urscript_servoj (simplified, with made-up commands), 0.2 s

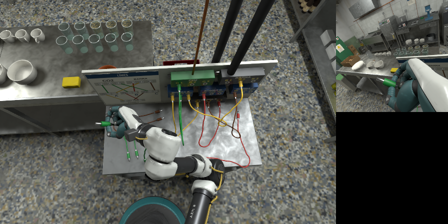R joints 41 53 136 64 -85 95, 466 -229 1383, 38 77 -51, 90 -44 1, 2, tips 17 35 105, 18 58 108, 6 45 62, -10 43 56, -22 42 51. Torso joints 444. Base. Camera 194 -285 2003, 30 -20 -93, -56 -83 -1
servoj([0.7119, 0.9174, 2.3713, 1.1103, -1.4812, 1.6618])
rq_move(249)
set_thumb([0.017, 0.035, 0.105])
set_index([0.018, 0.058, 0.108])
set_middle([0.006, 0.045, 0.062])
set_ring([-0.010, 0.043, 0.056])
set_little([-0.022, 0.042, 0.051])
set_torso([0.444])
set_base([0.000, 0.000, 0.0000])

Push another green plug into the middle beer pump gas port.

servoj([0.7398, 0.9122, 2.3347, 1.2483, -1.3655, 1.7422])
rq_move(255)
set_thumb([0.021, 0.056, 0.093])
set_index([0.023, 0.038, 0.093])
set_little([-0.022, 0.042, 0.050])
